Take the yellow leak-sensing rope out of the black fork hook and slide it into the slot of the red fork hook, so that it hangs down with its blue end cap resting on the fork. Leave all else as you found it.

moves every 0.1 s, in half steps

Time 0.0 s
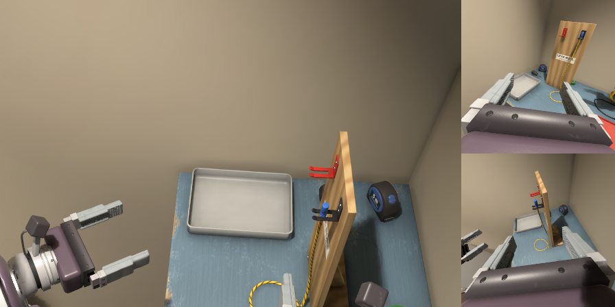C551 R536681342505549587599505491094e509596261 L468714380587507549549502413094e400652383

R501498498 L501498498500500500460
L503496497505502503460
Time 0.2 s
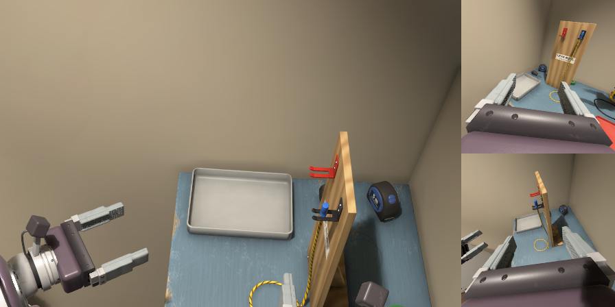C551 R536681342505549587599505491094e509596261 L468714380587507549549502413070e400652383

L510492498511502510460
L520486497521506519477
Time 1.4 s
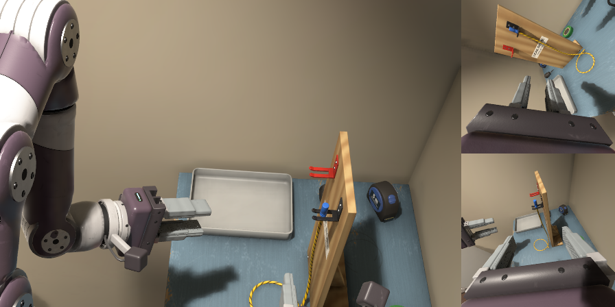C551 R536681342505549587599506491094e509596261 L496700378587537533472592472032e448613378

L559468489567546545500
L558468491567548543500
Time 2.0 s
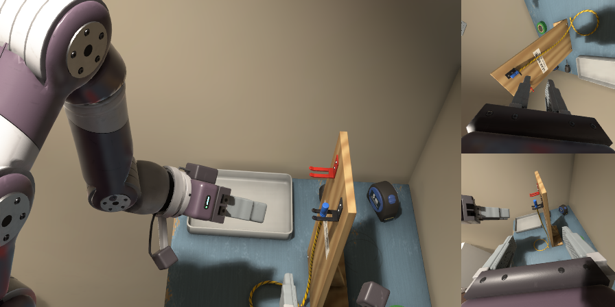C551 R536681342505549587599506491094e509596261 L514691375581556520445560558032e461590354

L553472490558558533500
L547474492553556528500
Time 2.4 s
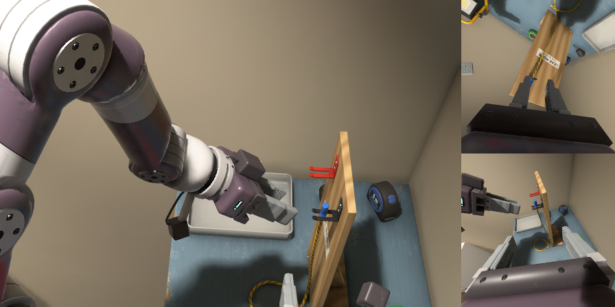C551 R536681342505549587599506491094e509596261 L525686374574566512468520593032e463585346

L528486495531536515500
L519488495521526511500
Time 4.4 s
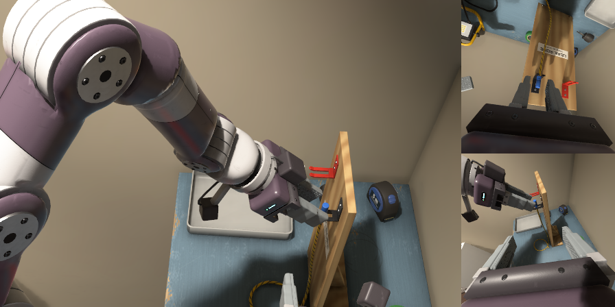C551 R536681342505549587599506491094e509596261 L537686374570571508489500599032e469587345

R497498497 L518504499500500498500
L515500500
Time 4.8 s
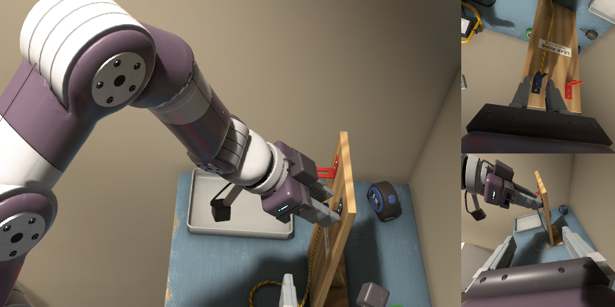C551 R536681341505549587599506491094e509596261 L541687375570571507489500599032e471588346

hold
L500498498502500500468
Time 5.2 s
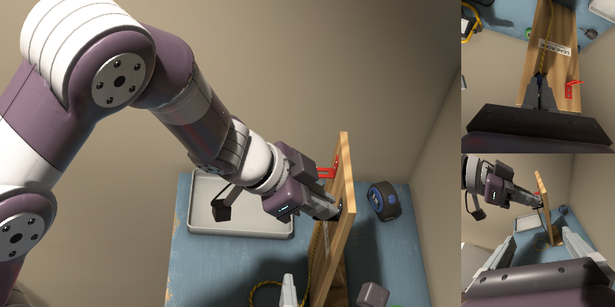C551 R536681341505549587599506491094e509596261 L541687375570570508489500599009e471588345

hold
L495496497
L491488498
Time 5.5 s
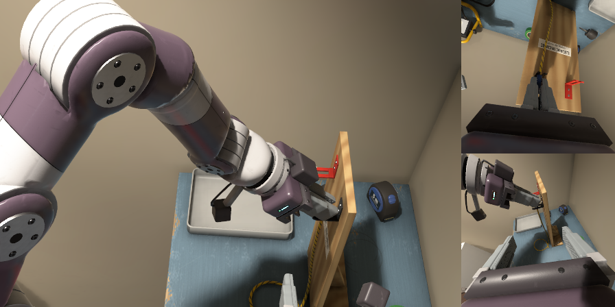C551 R536681341505549587599506491094e509596261 L541687375570571508489500599009e471588345

L483486498
L475492498
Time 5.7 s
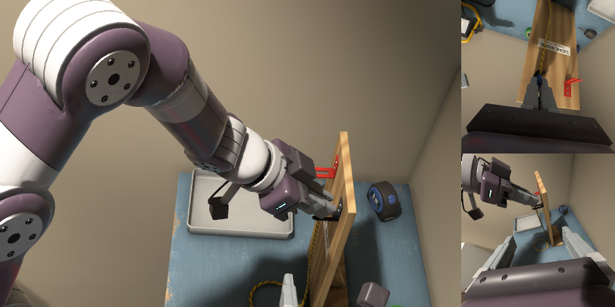C551 R536681341505549587599506491094e509596261 L540686375570570508489500599009e470587345

L466496505
L462498514
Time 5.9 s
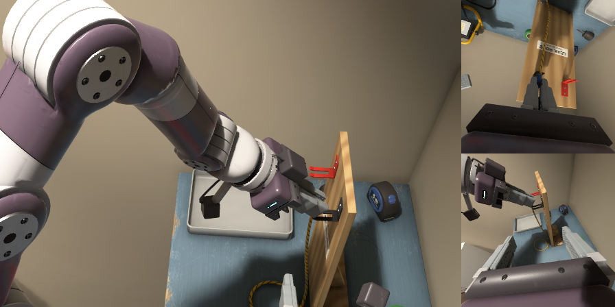C551 R536681341505549587599506491094e509596261 L537685375571570508489499599009e468586345

L467500533
L485500553
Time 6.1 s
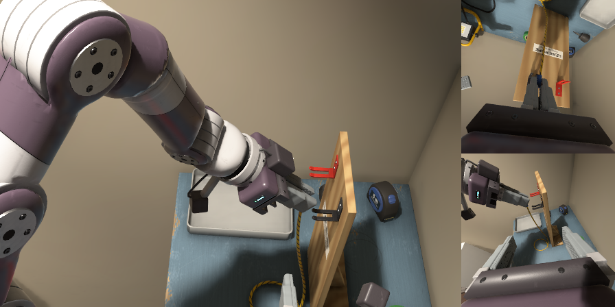C551 R536681341505549587599506491094e509596261 L533685378571570508489500599009e466586347

L497498569
L502498572
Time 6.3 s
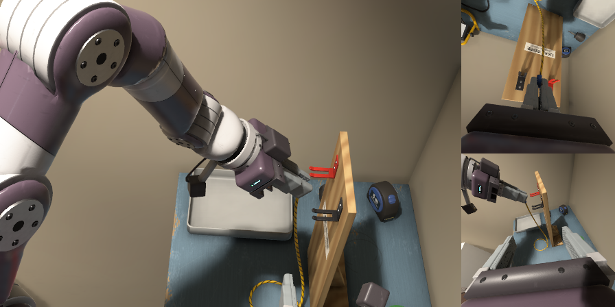C551 R536681341505549587599506491094e509596261 L533686385571570507490500599009e466588351

L505498561500498500500
L514496538
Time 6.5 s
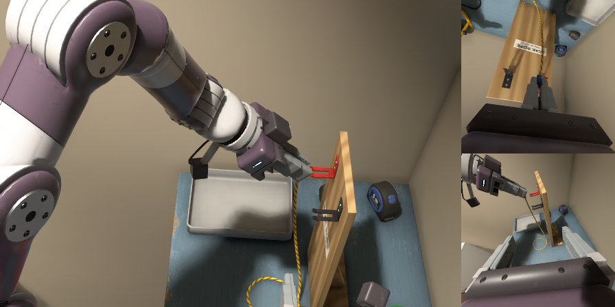C551 R536681342505549587599506491094e509596261 L533686393570571507489500599009e466589355

L515494517
L509496502
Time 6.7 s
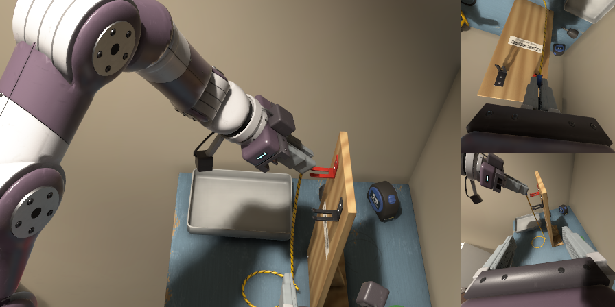C551 R536681342505549587599506491094e509596261 L535686395570571508489500599009e467590356

hold
hold
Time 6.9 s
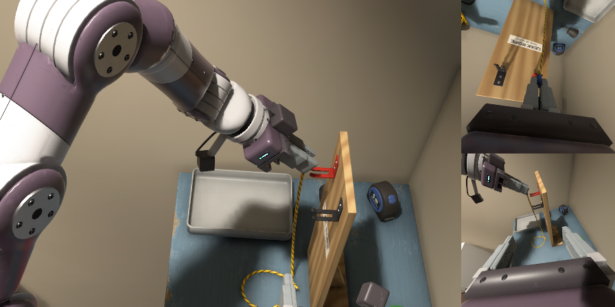C551 R536681341505549587599506491094e509596261 L535685395570571508489500599009e467591356

hold
hold
L508498498
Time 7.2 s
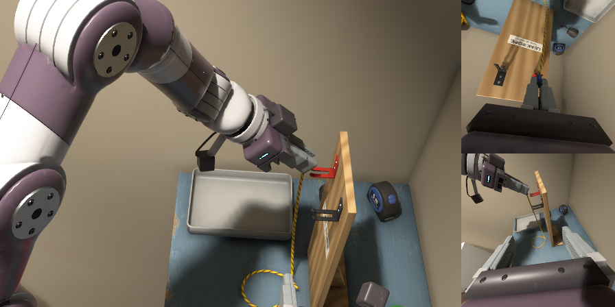C551 R536681342505549587599506491094e509596261 L535686395570571508489500599009e467591356

L516496498
L522496498
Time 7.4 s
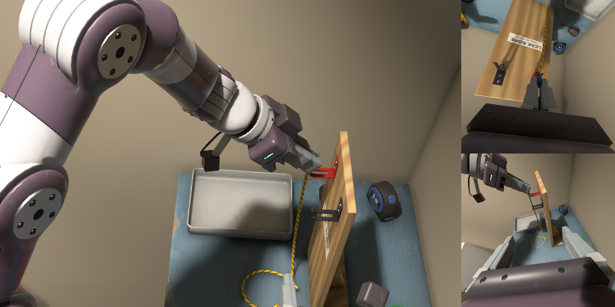C551 R536681342505549587599506491094e509596261 L537685395570571508489500599009e468591356

L522498498
L520500497
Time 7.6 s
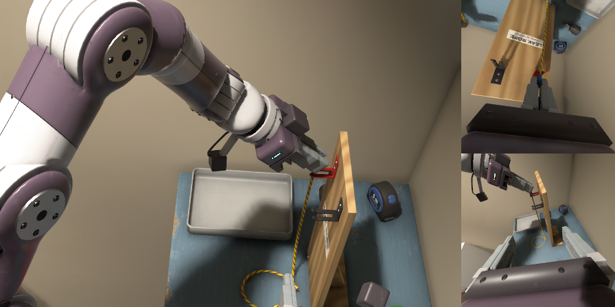C551 R536681342505549587599506491094e509596261 L540686395570571508489500599009e470592356

L516502496
L509504496
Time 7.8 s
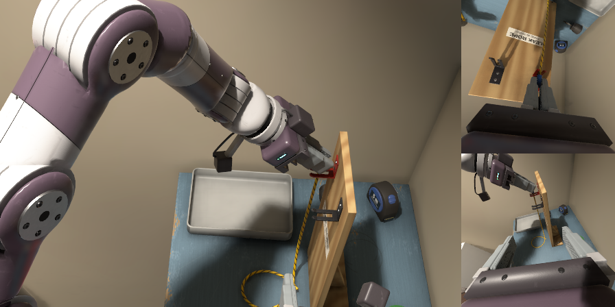C551 R536681342505549587599506491094e509596261 L542686395570571508489500599009e471592356

L503508497
hold
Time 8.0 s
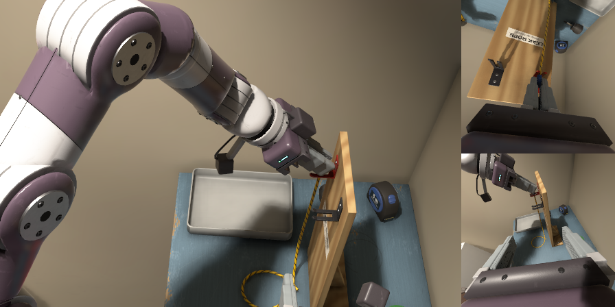C551 R536681341505549587599506491094e509596261 L542687395570571508489500599009e472593356

hold
hold
L499498496500500500528
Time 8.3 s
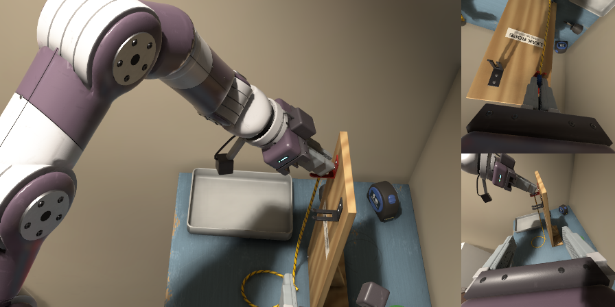C551 R536681342505549587599506491094e509596261 L542687395570571508489500599009e472593356

hold
hold
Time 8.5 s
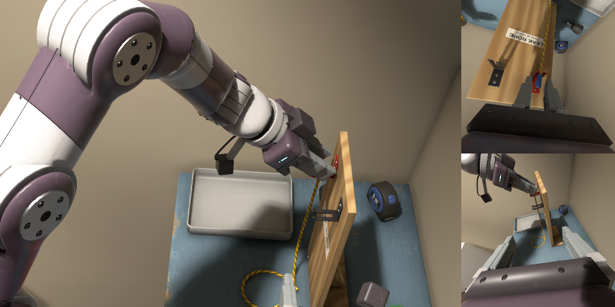C551 R536681342505549587599506491094e509596261 L542687395570571508489500599037e472593356

hold
L496496499
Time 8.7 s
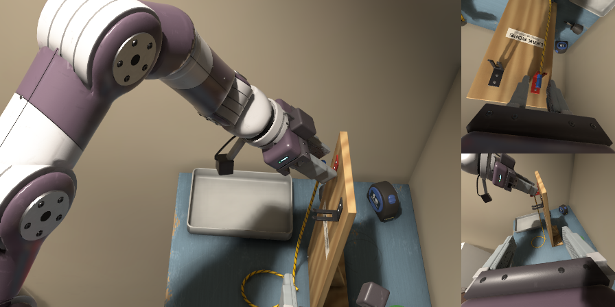C551 R536681342505549587599506491094e509596261 L542687395570571508489500599037e472593356

L485492498
L469486493
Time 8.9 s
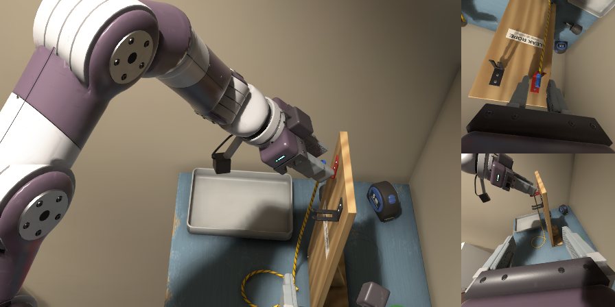C551 R536681342505549587599506491094e509596261 L541687395570571508489500599037e471593356

L448476491
L429468489
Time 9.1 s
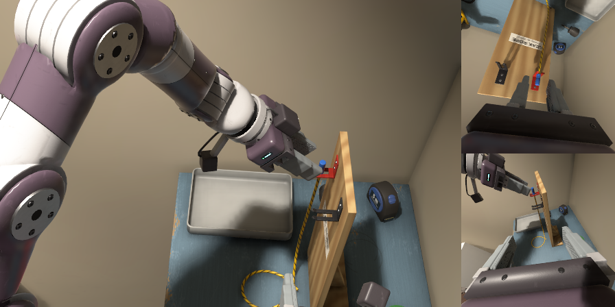C551 R536681342505549587599506491094e509596261 L535684394571570508489500599037e468590355

L419466490
L420466487
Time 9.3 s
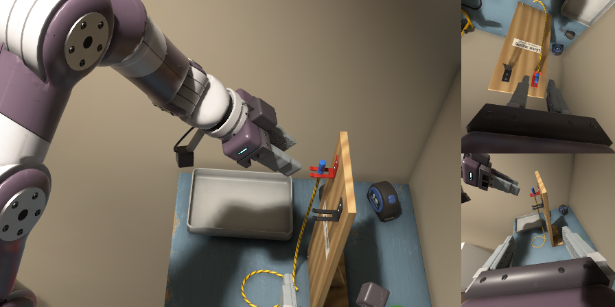C551 R536681341505549587599506492094e509596261 L526680393571570508488500599037e462586353

L438474491
L459482494
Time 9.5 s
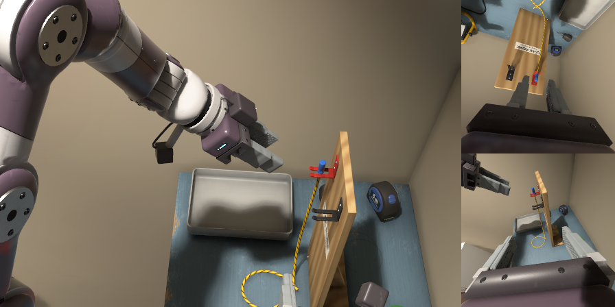C551 R536681341505549587599506491094e509596261 L521678393571570508489500599037e457583350

L481492497
L493496496
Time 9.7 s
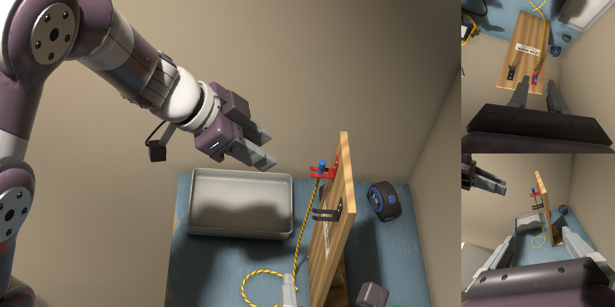C551 R536681342505549587599506491094e509596261 L519677392571570508489500599037e456583350

hold
hold
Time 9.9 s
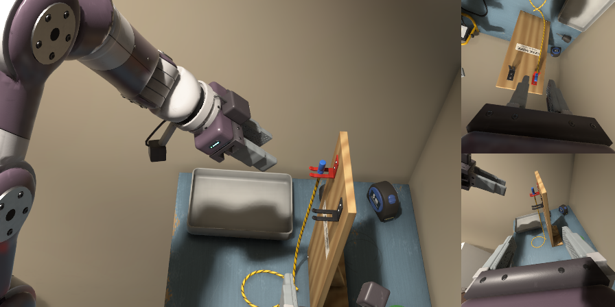C551 R536681342505549587599506491094e509596261 L519677392571570508489500599037e456582349

hold
hold
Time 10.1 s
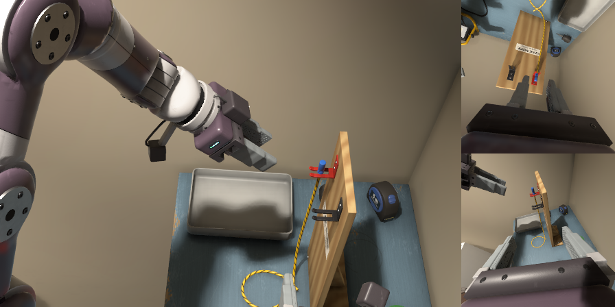C551 R536681342505549587599506491094e509596261 L518677392570570508489500599037e456582349

hold
hold
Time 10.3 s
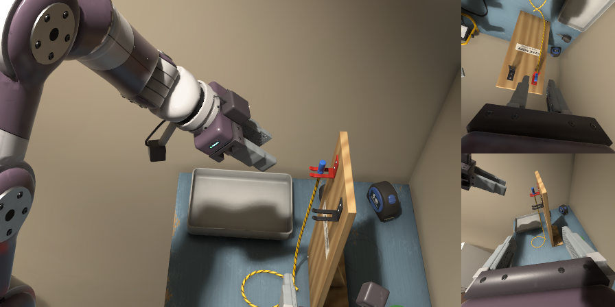C551 R536681342505549587599506491094e509596261 L518677392570571508489500599037e456582349

hold
hold
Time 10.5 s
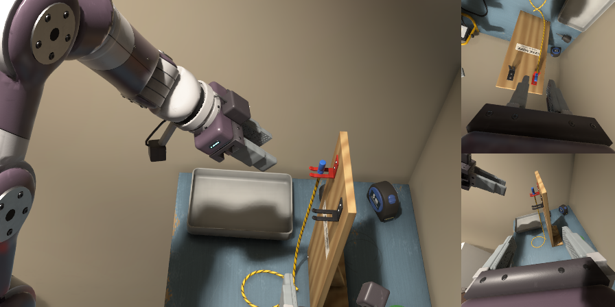C551 R536681342505549587599506491094e509596261 L519677392570571508489500599037e456582349

done
